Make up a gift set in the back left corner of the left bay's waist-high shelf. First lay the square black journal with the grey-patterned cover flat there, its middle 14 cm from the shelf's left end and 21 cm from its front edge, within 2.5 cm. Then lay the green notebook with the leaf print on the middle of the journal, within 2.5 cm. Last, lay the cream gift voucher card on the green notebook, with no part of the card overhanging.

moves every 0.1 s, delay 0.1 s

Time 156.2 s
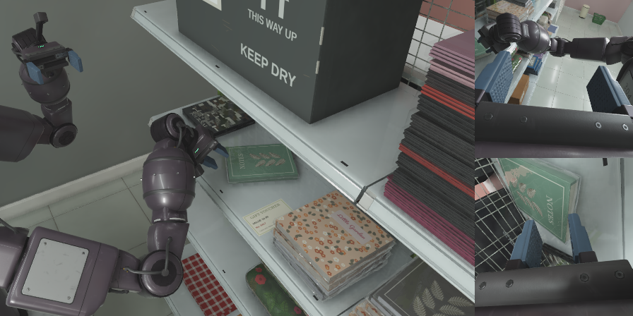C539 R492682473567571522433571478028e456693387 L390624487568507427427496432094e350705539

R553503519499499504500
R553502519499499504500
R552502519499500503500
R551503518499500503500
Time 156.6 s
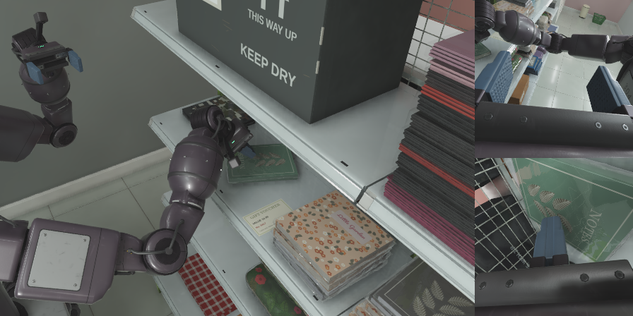C539 R514683481562575521428566477000e458685396 L390624487568507427427496432094e350705539

R548504518499500503500
R544504515499500502500
R538505514499499501500
R534507512
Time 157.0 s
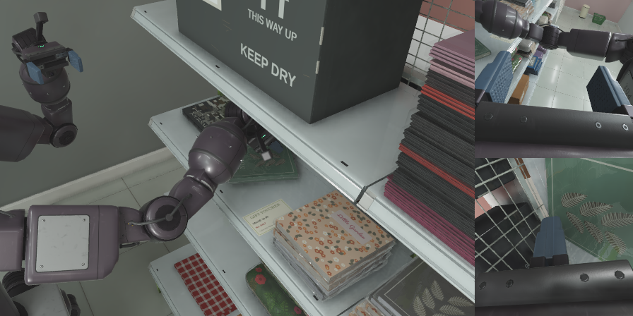C539 R531684487559578520426562476000e458673409 L390624488568507427427496432094e350705539

R528507510500500500500
R523506509
R516504506
R509503503
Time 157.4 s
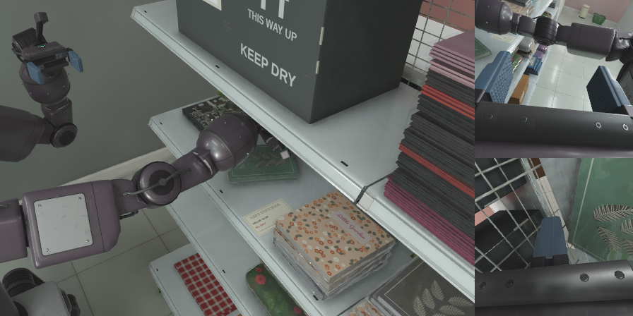C539 R544687492558579520425561475000e454660423 L390624488568507427427496432094e350705539

hold
hold
R501500500
hold
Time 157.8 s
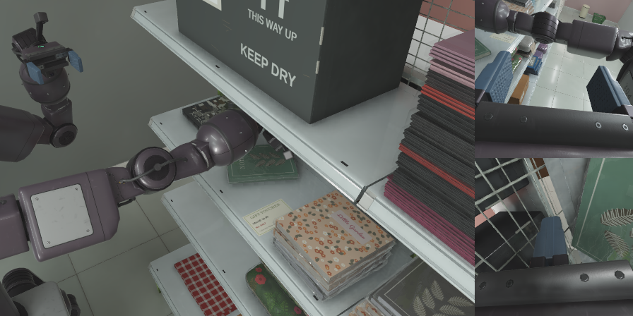C539 R545688493558579520425562475000e452654428 L390624488568507427427496432094e350705539

hold
hold
R502502497500500499500
R505504494500500498500
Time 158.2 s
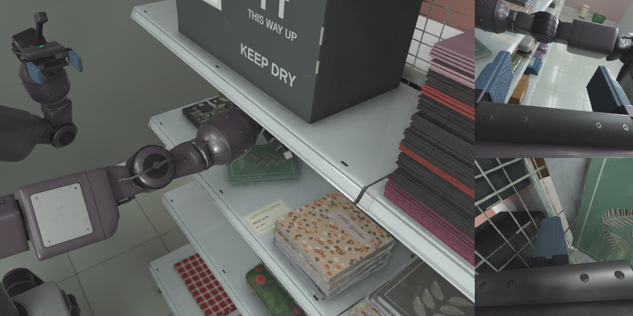C539 R546687493558579520425562475000e451653429 L390624488568507427427496432094e350705539

R508509490500500498500
R509512490501499498500
R506515493
R502516496500500499500
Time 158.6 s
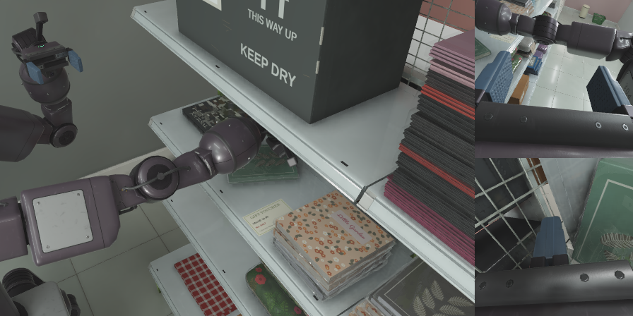C539 R549691489561577521427564475000e453658425 L390624488568507427427496432094e350705539

R493511501
R485507503
R476503503
R467502505
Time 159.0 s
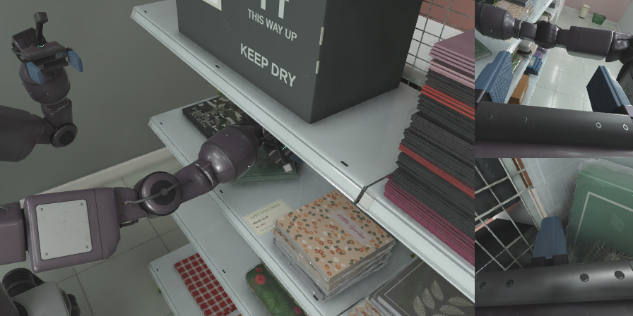C539 R545695489561576520428565475000e455665420 L390624487568507427427496432094e350705539

R463502506
R463501506
R465501506
R466500505
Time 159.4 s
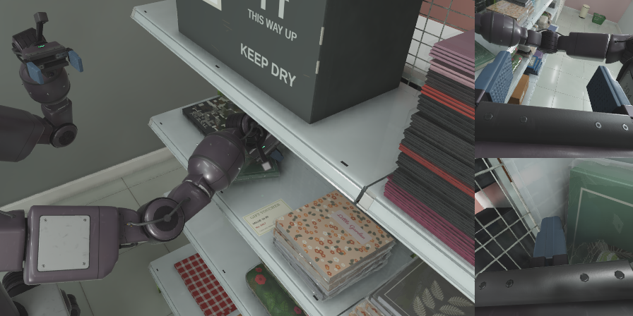C539 R530695491562576521428565476000e456677411 L390624488568507427427496432094e350705539

R477495505
R487486503500500501540
R489474499501500500540
R485470494501500499540
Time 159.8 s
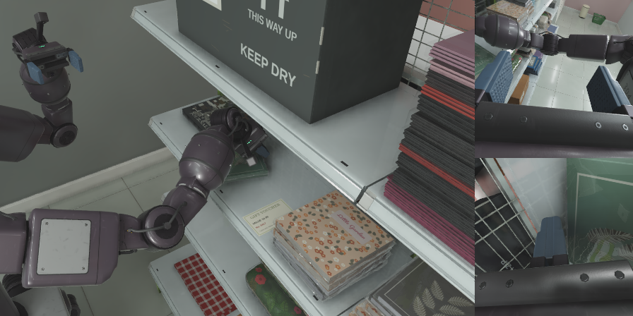C539 R522693493561576521428565475000e456681409 L390624488568507427427496432094e350705539

R473477489501499497540
R461487485501499496540
R452492481501499496540
R449492479501499496540
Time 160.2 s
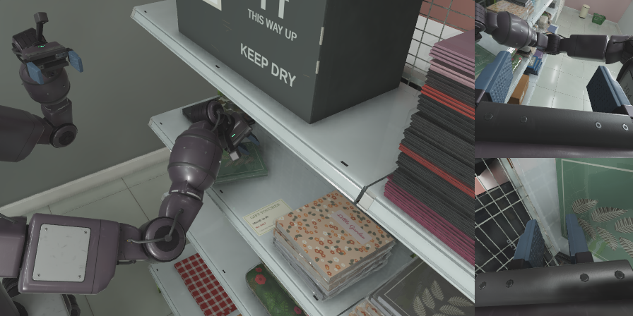C539 R509683488564573523431568476037e457684403 L390624488568507427427496432094e349705539

R448493479502498495540
R448494479502498495535
R449496480502499495500
R450499481501499496500
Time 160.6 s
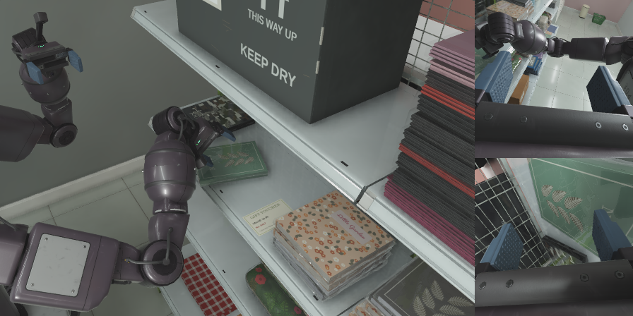C539 R490680480568568526436573476088e456692393 L390624488568507427427496432094e350705539

R455509485501499496500
R462520489501499495500
R475533495501499497500
R487539499501499498500e490519485
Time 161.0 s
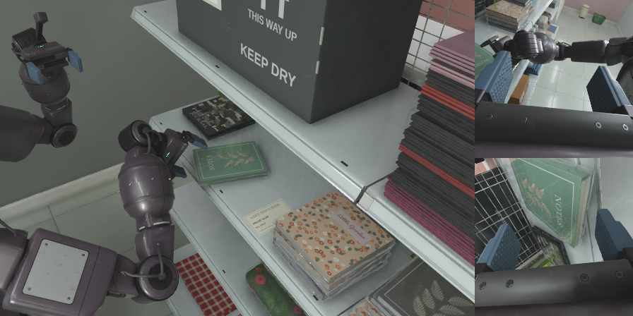C539 R470685473573562529442578477094e453699388 L390624488568507427427496432094e350705539

R496537501
R500528501500500500500
R501515502
hold
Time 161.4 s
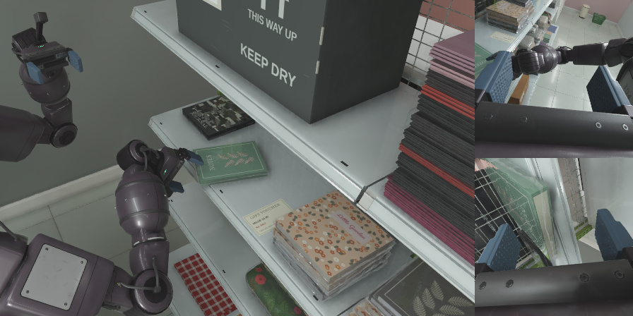C539 R468698473573561529443579477094e449705383 L390624488568507427427496432094e350705539

hold
R500500500
R501500500
R505501503
R511502506
R519504511
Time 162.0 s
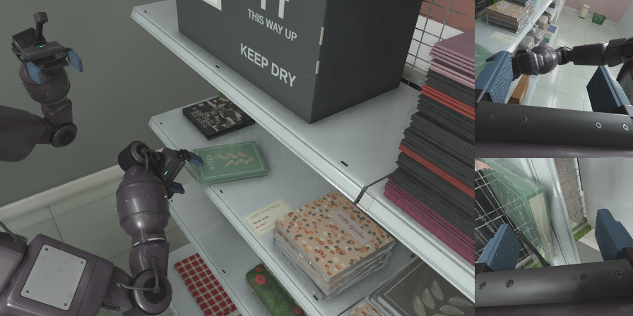C539 R469699474573561529443579477094e449706383 L390624488568507427427496432094e350705539

R524506514
R523509513
R518511510
R510512506
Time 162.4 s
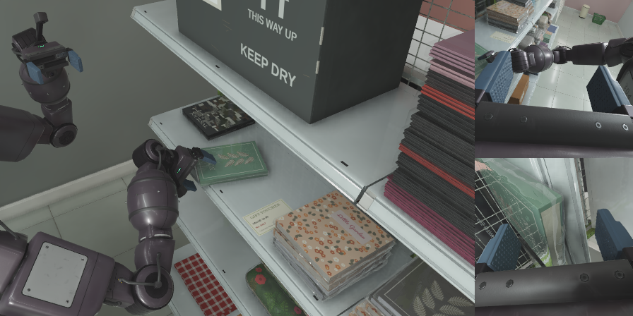C539 R478701479573561529443579477094e450704385 L390624488568507427427496432094e350705539

R504511502
R497508497500498500500
R492506493500495501500
R486505489500493501500
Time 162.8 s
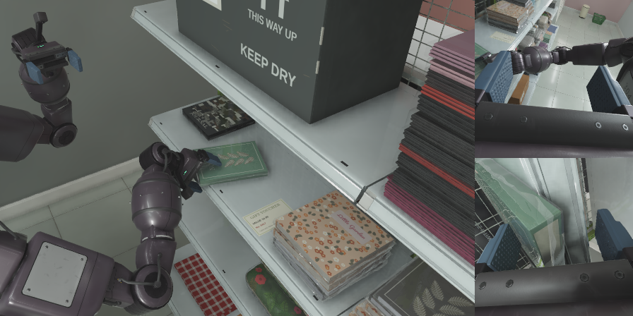C539 R480704480574560530444580477094e449705385 L390624488568507427427496432094e350705539

R483505486499492502500
R482504485499491502500
R483504486499491502500
R487504489500494502500
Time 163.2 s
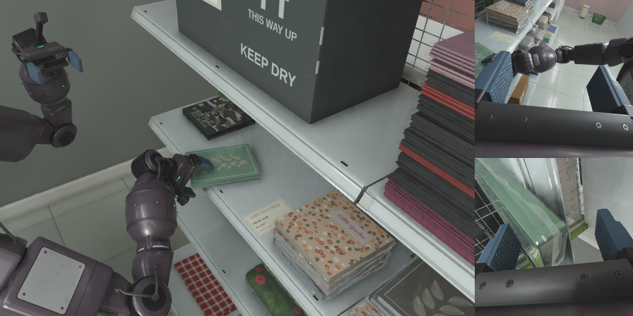C539 R474704476570560538447580470094e449706377 L390624488568507427427496432094e349705539

R491503493500496502500
R495503496
hold
hold
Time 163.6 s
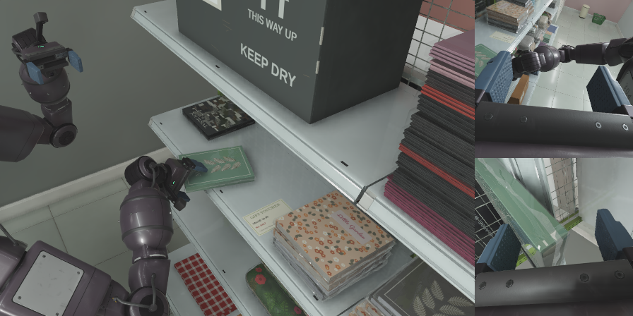C539 R471704473567560543450580467094e449707372 L390624488568507427427496432094e350705539

hold
R499500499
R498495498
R498489498501501498500
R499486499504501494500
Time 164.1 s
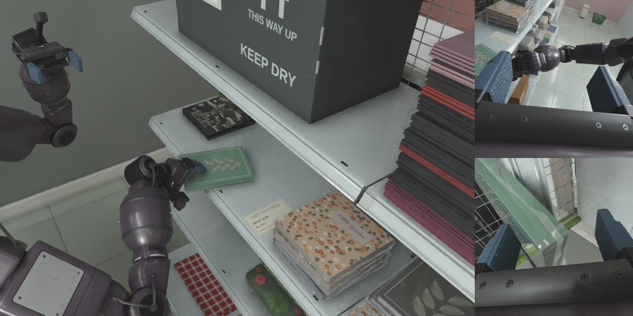C539 R470704472567561543449579467094e449707372 L390624488568507427427496432094e350705539

R500490501506501490500
R501495501508502486460
R501497501509502484460
R501497501510502483460
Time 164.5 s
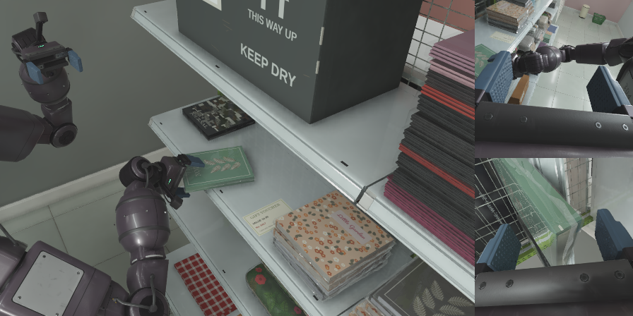C539 R470699472575548546459588474094e449707371 L390624488568507427427496432094e350705539

R501496501511502483500
R500499501510502483500
R500498501510502484500
R501498501509502485500e494506496
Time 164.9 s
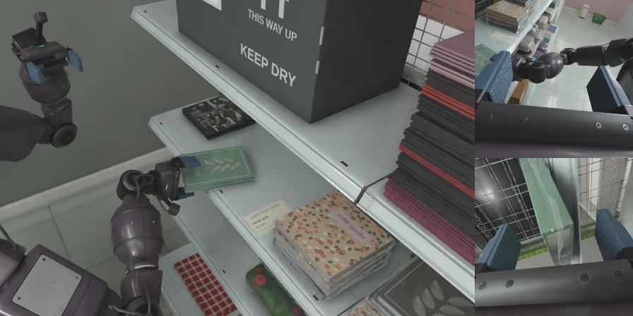C539 R471698473585522549482598489094e445711368 L390624488568507427427496432094e350705539

R500498500507501488460
R500499500504501492460
R500500500502501496460
R500500501501500498460
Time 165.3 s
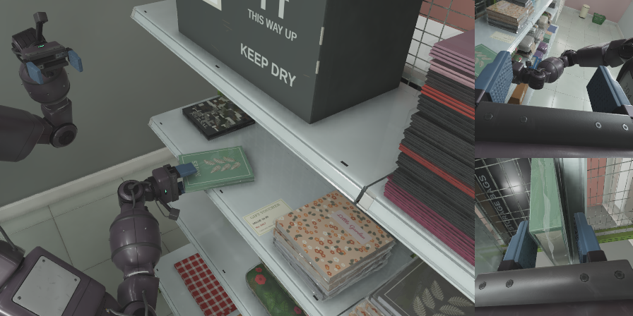C539 R471697473587503549498600499047e443713367 L390624488568507427427496432094e349705539

R500500500
R500497499
R500491500
R500485501500500500500
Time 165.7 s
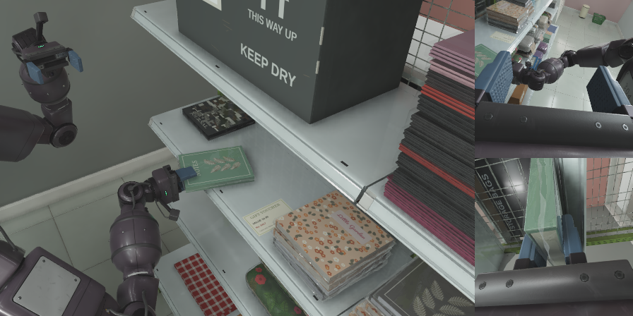C539 R471697473588500548500600500022e443714367 L390624488568507427427496432094e350705539

R501479504499497501500
R502474507499494502500
R503469513498489503500
R503468518496486504500
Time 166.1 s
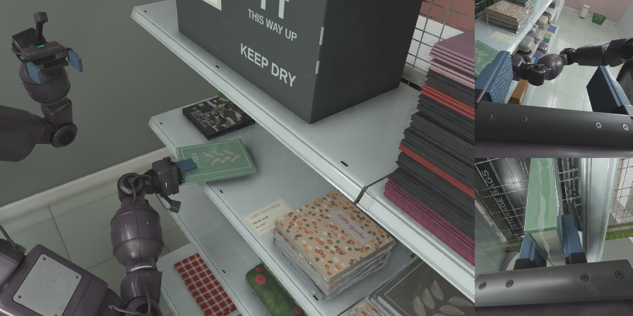C539 R471690475585504552497600498022e446710368 L390624488568507427427496432094e350705539

R504467520495484505500
R504468521495484506500
R504470526495487507500
R504474533496491506500
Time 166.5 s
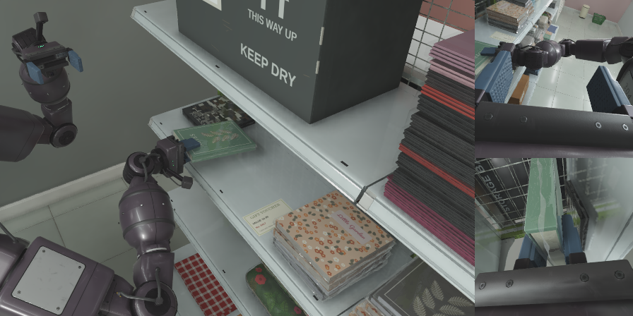C539 R472677483571515569489599489022e455697370 L390624488568507427427496432094e349705539

R504481543497496506500
R504486550498500506500
R504488555499502506500
R504489556499503506500
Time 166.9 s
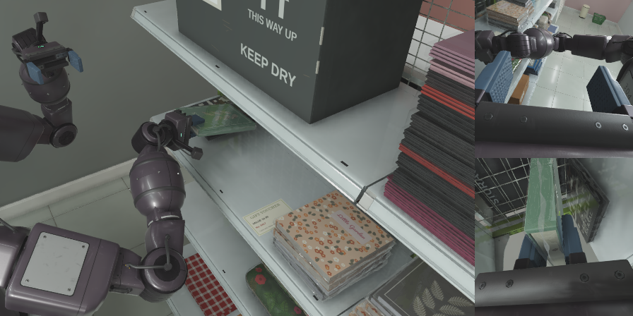C539 R474669496564526573482597482022e459687386 L390624487568507427427496432094e349705539

R504490554499503506500
R503493553499503505500
R500501549499502503500
R497508543499501502500e485489538
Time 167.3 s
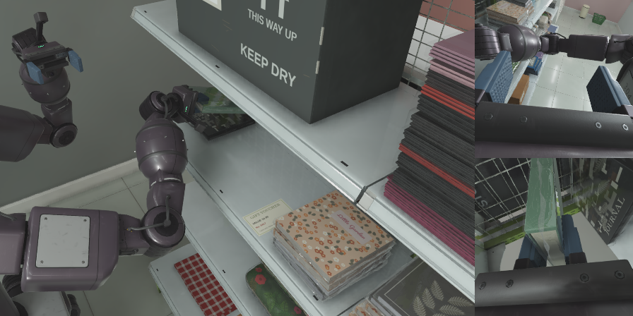C539 R476665522564534569471594480022e455680410 L390624488568507427427496432094e350705539

R496511531
R496509520
R497506510
hold
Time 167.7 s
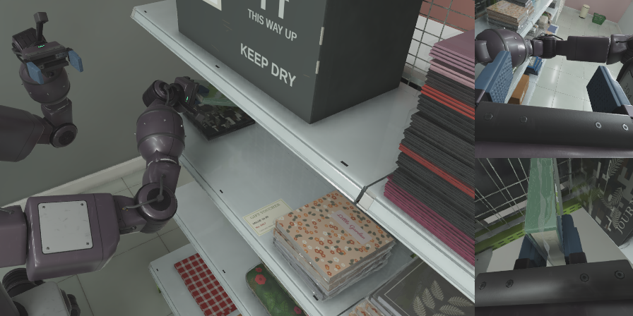C539 R475668536563537568468593479022e450677422 L390624488568507427427496432094e349705539

hold
hold
hold
R501503500
R503506501501499500540
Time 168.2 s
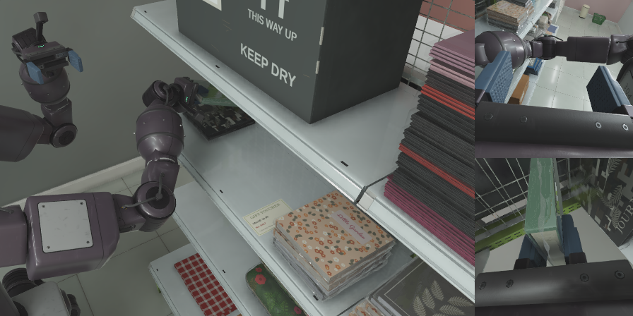C539 R475669537563537568469593479022e450677423 L390624488568507427427496432094e349705539

R505511502502498501540
R506514502502498500540
R505514501501498500540
R504510502501498500540
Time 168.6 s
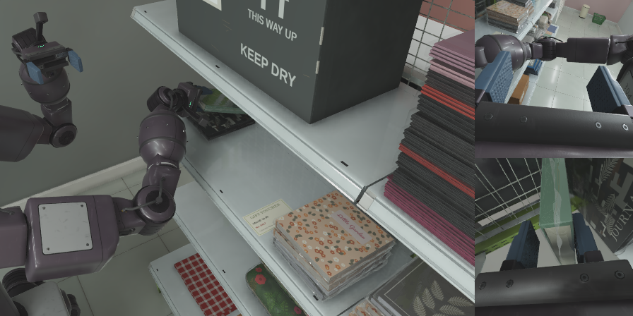C539 R477674538561536570468593480050e449679422 L390624488568507427427496432094e349705539

R503506501501499501536
R502504501500500501500
R502503501497500505500
R503505502494500509500
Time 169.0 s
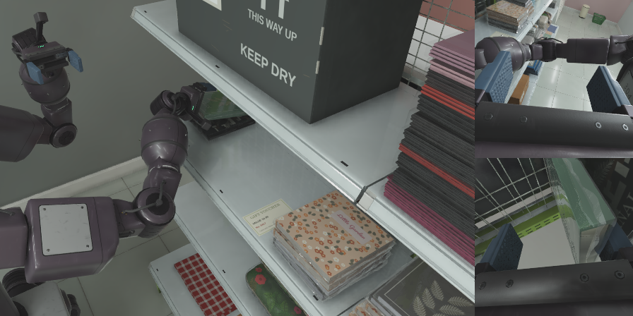C539 R478676538560537571467592480094e449681421 L390624488568507427427496432094e349705539

R504507503492500513500
R505509503490500515500
R506510503489500516500
R504510503490500516500
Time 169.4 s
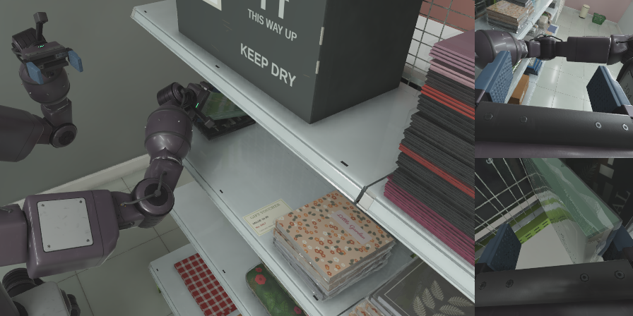C539 R480680539551556565451581469094e448676425 L390624488568507427427496432094e349705539

R499508500492500513500
R493505495494500509500
R485502490496500505500
R480500487
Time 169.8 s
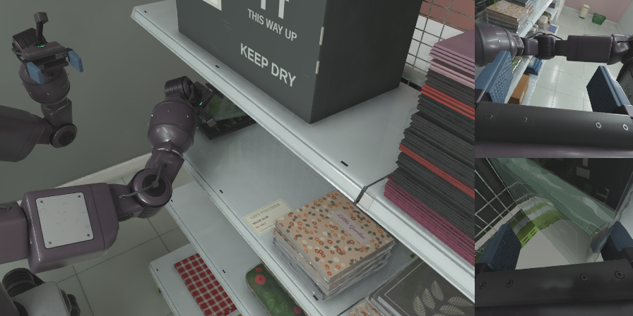C539 R478683538540570558438568461093e447672429 L390624488568507427427496432094e349705539

R480500487500500501500
R483500489
R489500493
R494500497
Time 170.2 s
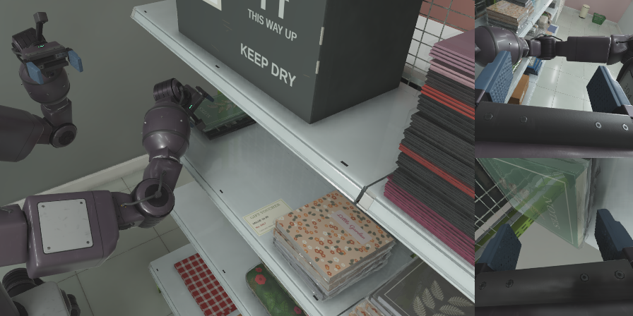C539 R470683534539571558437567460093e449676425 L390624487568507427427496432094e349705539

hold
hold
hold
R499497493
R499493485
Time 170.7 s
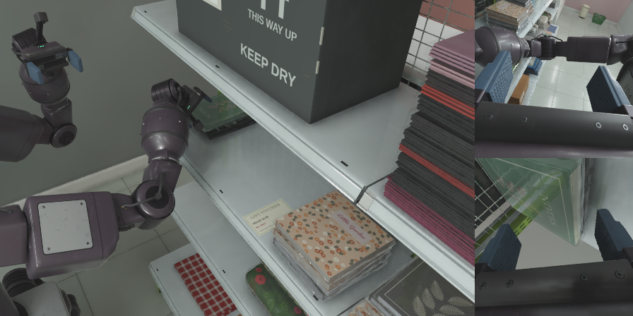C539 R470683533539571558437567460093e449677424 L390624488568507427427496432094e349705539

R501491471500501499500
R504492460499501498500
R510496451499502497500
R515500447499503497500
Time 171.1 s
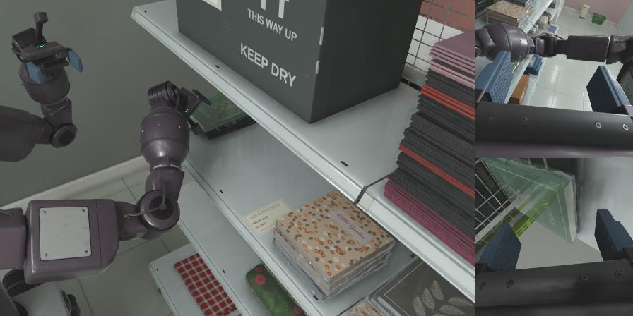C539 R470680522541571558438568461093e453679415 L390624488568507427427496432094e349705539

R517503445499504497500
R518503445498503496500
R518504445498503496500
R519504445499504496500
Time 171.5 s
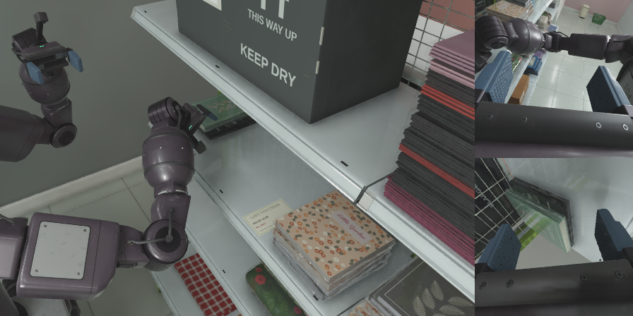C539 R476680500547569555440570462093e459683396 L390624488568507427427496432094e349705539

R519504445499504496500
R519504445498503496500
R518504445498503496500
R518504445499504496500
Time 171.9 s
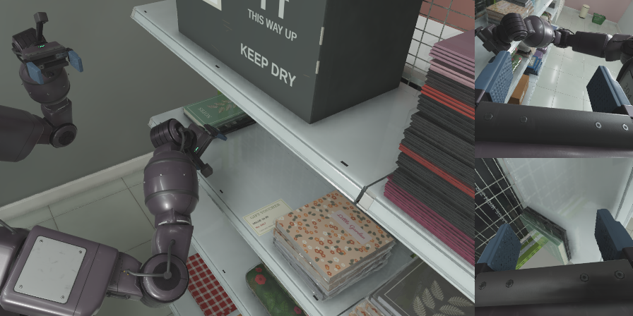C539 R484682478554567551442573464093e461684374 L390624488568507427427496432094e349705539

R518504445499504496500
R518505445499503496500
R518507445498503496500
R517510446498503496500
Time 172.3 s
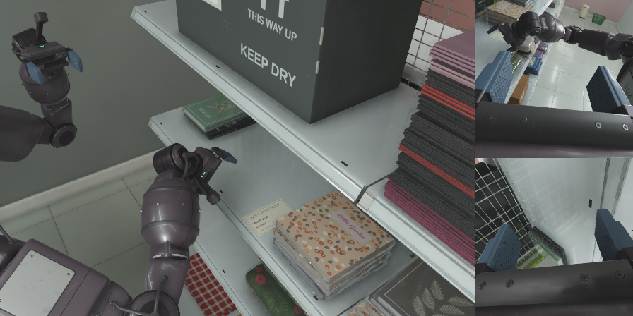C539 R492683455560565547445576466093e459683351 L390624488568507427427496432094e349705539

R516513449499503497500
R516516452499503497500
R515522460
R513529470500501499500
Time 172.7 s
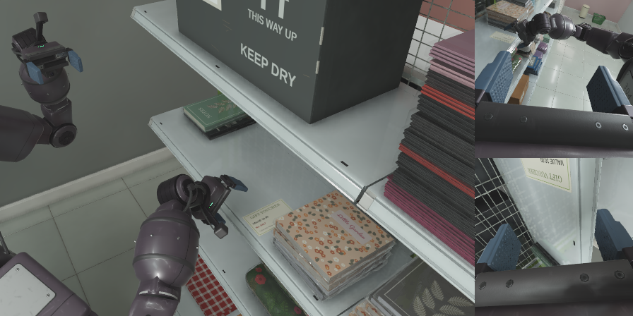C539 R498688433565562544447578466093e452679330 L390624488568507427427496432094e349705539

R510533481500501499500
R508531489
R505522495
R503512498
